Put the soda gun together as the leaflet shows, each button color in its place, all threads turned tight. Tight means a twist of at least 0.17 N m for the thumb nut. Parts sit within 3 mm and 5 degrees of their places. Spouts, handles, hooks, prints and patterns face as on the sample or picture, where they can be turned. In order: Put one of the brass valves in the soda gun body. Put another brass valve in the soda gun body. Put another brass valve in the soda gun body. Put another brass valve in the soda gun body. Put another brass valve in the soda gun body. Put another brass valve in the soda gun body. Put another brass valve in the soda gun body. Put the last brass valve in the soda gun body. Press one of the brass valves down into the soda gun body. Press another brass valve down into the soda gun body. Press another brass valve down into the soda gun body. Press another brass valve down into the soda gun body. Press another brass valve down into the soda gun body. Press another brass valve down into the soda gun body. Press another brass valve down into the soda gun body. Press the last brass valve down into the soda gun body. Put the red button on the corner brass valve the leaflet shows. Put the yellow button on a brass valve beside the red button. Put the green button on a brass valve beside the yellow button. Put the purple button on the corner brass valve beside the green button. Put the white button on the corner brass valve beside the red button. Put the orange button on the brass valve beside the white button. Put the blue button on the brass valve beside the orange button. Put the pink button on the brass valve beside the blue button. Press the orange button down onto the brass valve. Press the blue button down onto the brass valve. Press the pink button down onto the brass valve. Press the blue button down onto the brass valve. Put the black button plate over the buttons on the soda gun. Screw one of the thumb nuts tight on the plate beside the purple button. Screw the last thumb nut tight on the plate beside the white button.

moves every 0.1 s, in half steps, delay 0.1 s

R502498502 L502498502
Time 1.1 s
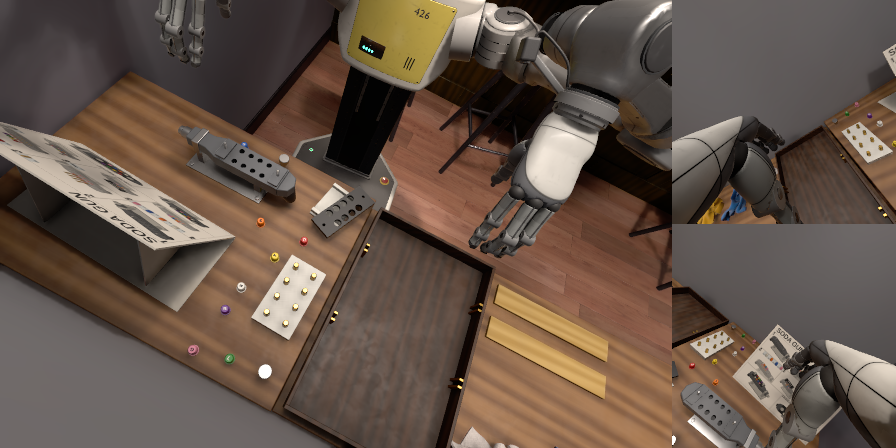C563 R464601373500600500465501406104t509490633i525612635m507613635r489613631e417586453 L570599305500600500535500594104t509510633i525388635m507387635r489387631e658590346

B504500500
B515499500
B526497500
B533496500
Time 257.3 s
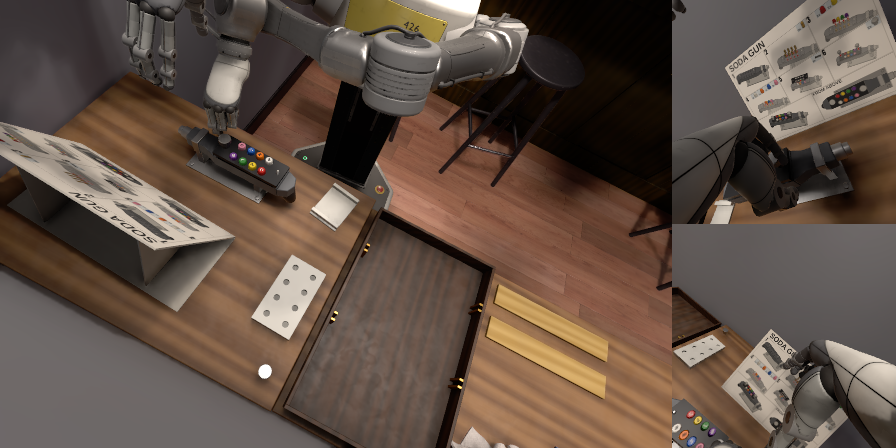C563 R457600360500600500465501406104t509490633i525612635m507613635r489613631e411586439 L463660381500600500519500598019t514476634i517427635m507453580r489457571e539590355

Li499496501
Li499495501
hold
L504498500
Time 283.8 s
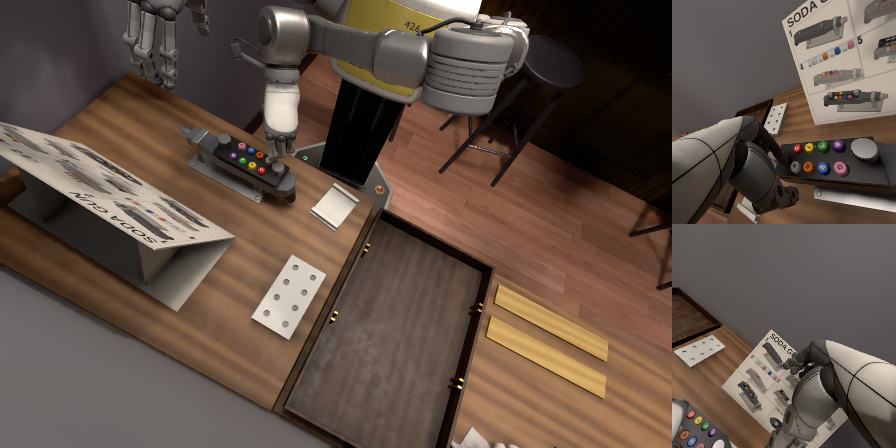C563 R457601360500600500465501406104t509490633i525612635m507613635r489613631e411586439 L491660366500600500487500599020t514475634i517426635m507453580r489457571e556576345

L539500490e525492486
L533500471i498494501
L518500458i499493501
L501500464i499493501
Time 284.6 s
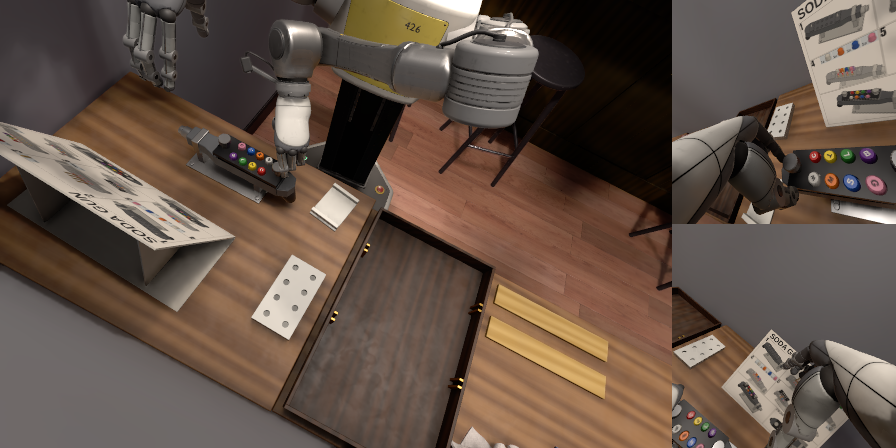C563 R457601360500600501465501406104t509490633i525612635m507613635r489613631e411586439 L497661359500600500487500599023t514475634i516420636m507453580r489457571e563576341

Li501504499
Lt500501500i500503499
L506498497
L511498493
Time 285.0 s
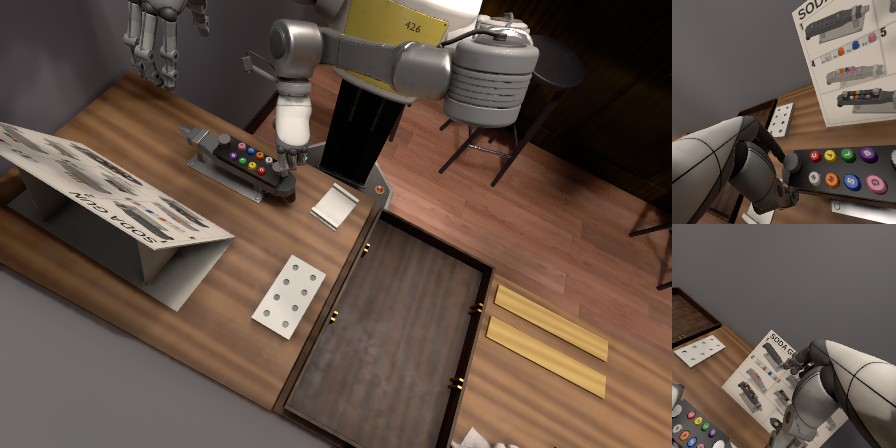C563 R458601360500600501465501406104t509490633i525612635m507613635r489613631e411586439 L497660359500600500487500599022t514476634i516421636m507453580r489457571e563575341

L511498493t500501500
L504498496i500499500
L489500491
L477500484
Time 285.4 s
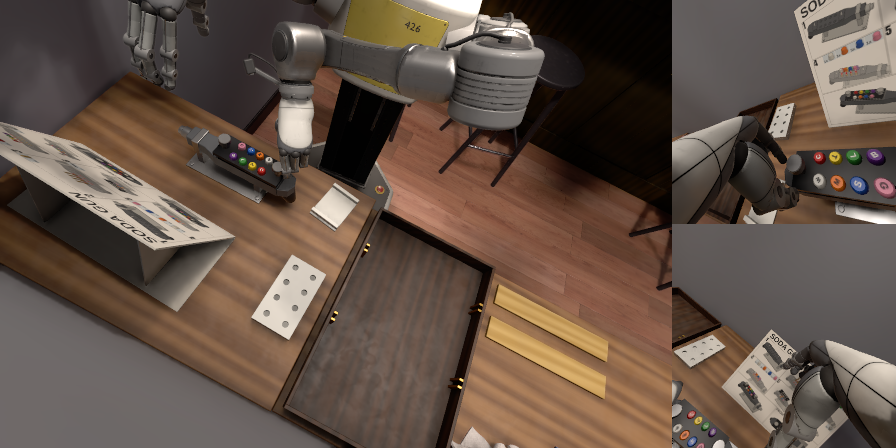C563 R458600360500600500465501406104t509490633i525612635m507613635r489613631e411586439 L498660357500600500487500599023t514477634i516423635m507453580r489457571e564575340

L483500488
hold
hold
hold
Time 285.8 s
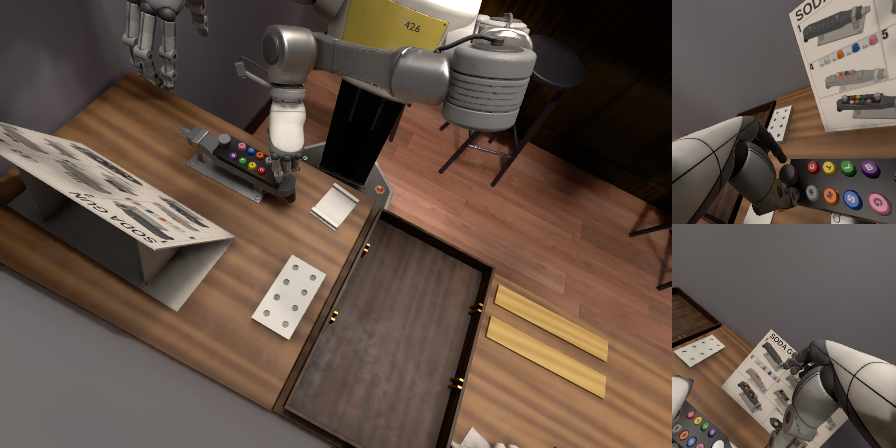C563 R457601360500600500465501406104t509490633i525612635m507613635r489613631e411586439 L494661355500600500487500599023t514477634i516422635m507453580r489457571e563577340

hold
Lt501497500i500501500
L502498500t501494500i500504500
hold
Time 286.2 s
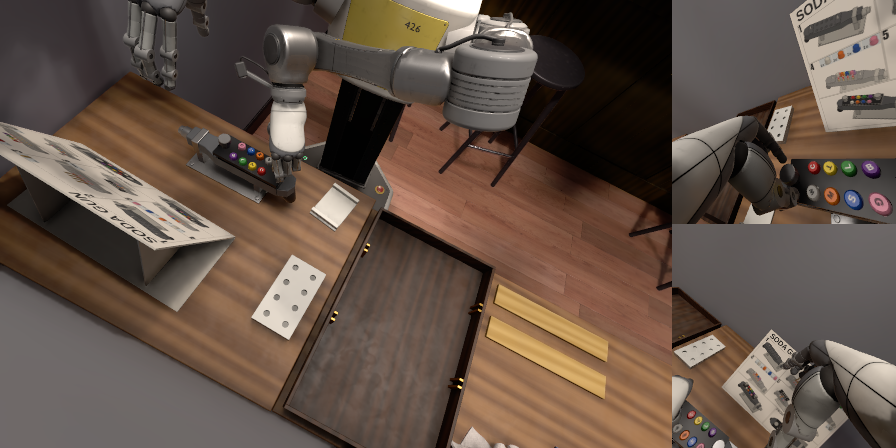C563 R457601360500600500465501406104t509490633i525612635m507613635r489613631e411586439 L494661355500600500487500599020t514474634i516423635m507453580r489457571e563577340

Lt501495500i500504500
Lt501495500i500504500
Li500504500
Lt500501500i500505500
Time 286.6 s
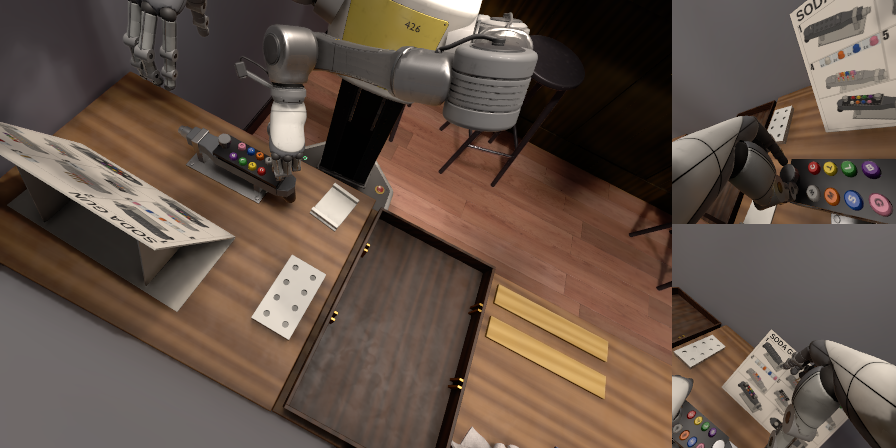C563 R458601360500600500465501406104t509490633i525612635m507613635r489613631e411586439 L495661355500600500487500599013t515470635i516427635m507453580r489457571e563577340

L502498500i500505500
Li500505500
Lt501492498i501506498
Lt502475492i503521492m500500497r500499498
Lt504462485i506533484r500500497
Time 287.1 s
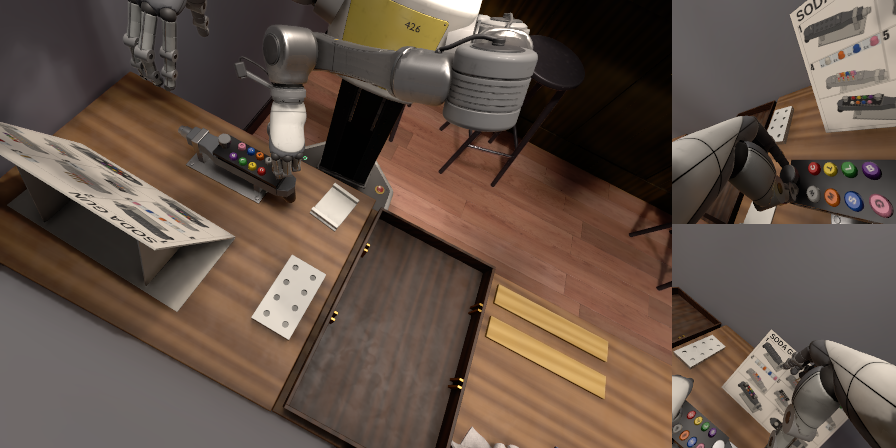C563 R458601360500600501465501406104t509490633i525612635m507613635r489613631e411586439 L494661355500600500487500599011t515470634i517432635m507453580r489457571e563577340

L502498502500506500500t505459481i508537480m500500496r500500497
L502498500500544500500t505460482m500500497r500500497
L502498500500584500500t505460481m500500497r500500497e564506464
L502498500500604502500t505460482m500500497r500500497
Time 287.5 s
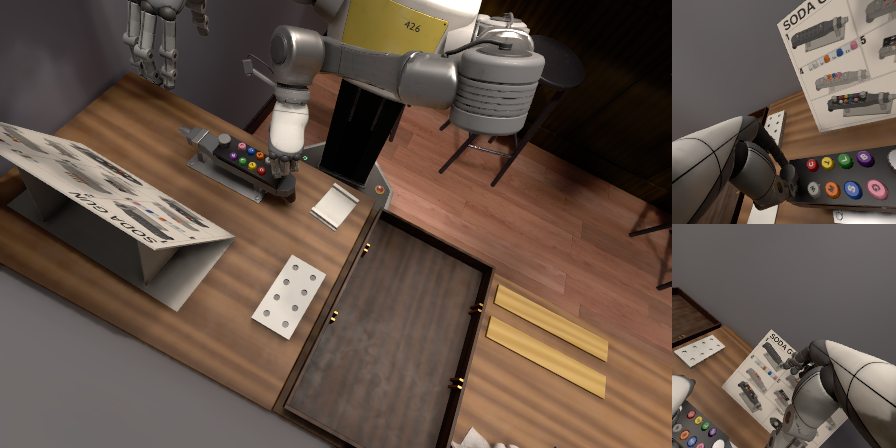C563 R458601360500600500465500406104t509490633i525612635m507613635r489613631e411586439 L494661355501600500517500599008t516468634i517433635m507453575r489456566e570577337

L502498500500600502500t505460481m500500497r500499497
L502498500500566502500t505461481i508538480m500500497r500499497e561514472
Lt505461482m500500497r500499497
L500498502t504461482m500500497r500499497
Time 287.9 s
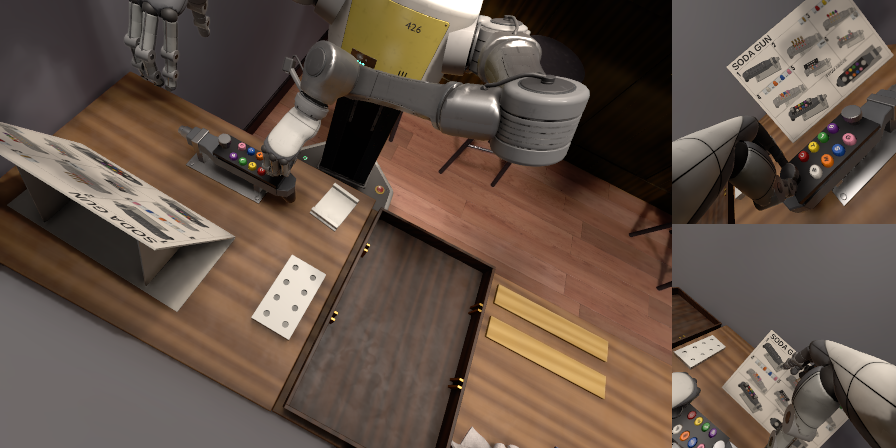C563 R458600360500600501465501406104t509490633i525612635m507613635r489613631e411586439 L495661355500600499560500580008t516467634i516432635m507453572r489455563e581579331

Lt504462482m500500497
L500498502502510500500t504461482m500499498r500499499
L500498502502548500500t504461482r500499499
L500498502500580500500t504461482
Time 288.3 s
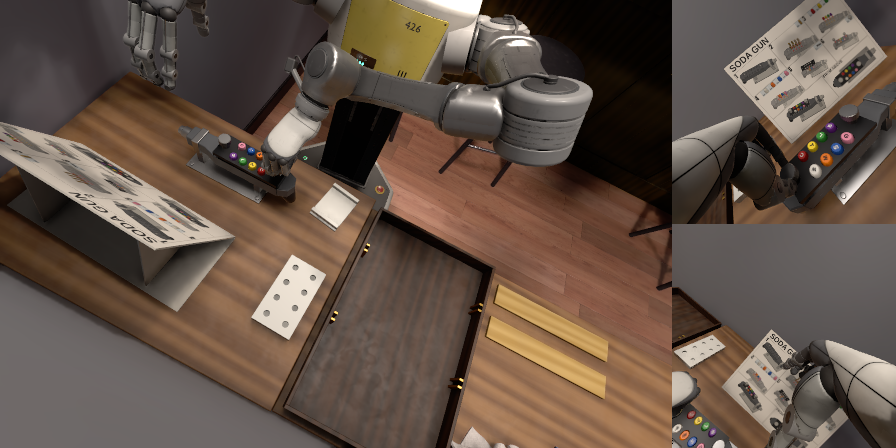C563 R457601360500600500465501406104t509490633i525612635m507613635r489613631e411586439 L494661355501600500570500572008t516467634i516432635m507452568r489454560e585580330

L502498500500562502500t504461482
Lt504462482
Lt504462482
L500498504500504500500t504462482
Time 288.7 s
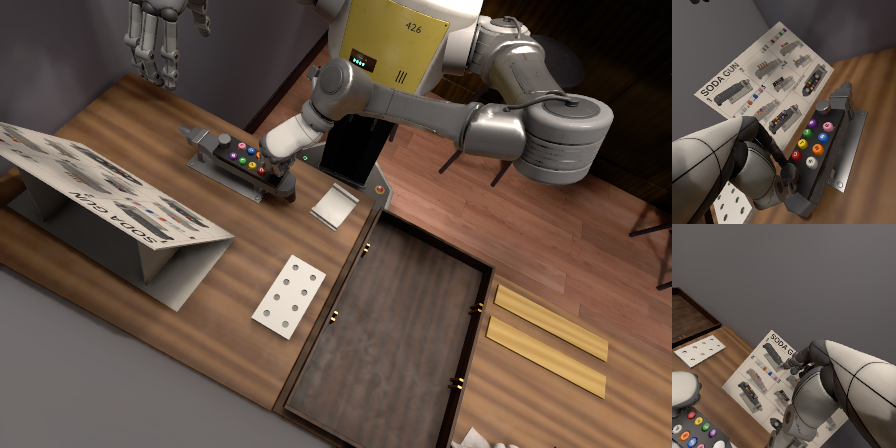C563 R458600360500600500465501406104t509490633i525612635m507613635r489613631e411586440 L494661355500600500586500552008t516467634i516433635m507452568r489454560e592582327

Lt504461482
Lt504462482
Lt503470488i506530487
Lt501489497i502511497
Lt500501500i500499500
hold
